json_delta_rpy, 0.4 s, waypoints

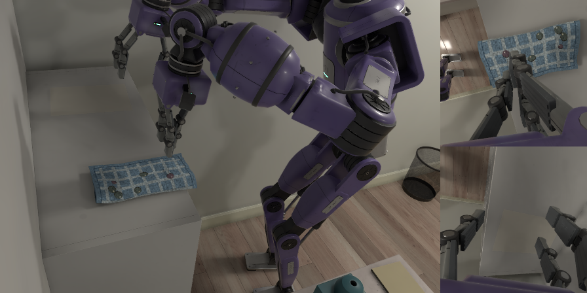R 645 111 1188, 22 6 -97, 94 25 23, 89. L 583 360 1155, 12 3 -99, 96 24 13, 3. Camera 647 1003 1646, -21 -77 -61, -98 16 13

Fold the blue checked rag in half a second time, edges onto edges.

{"right": {"position": {"x": -0.4, "y": -0.1, "z": 0.2}}, "left": {"position": {"x": -45.3, "y": -10.1, "z": -18.1}, "rotation": {"roll": 4.1, "pitch": -15.0, "yaw": -0.5}, "grip": 0.34}}
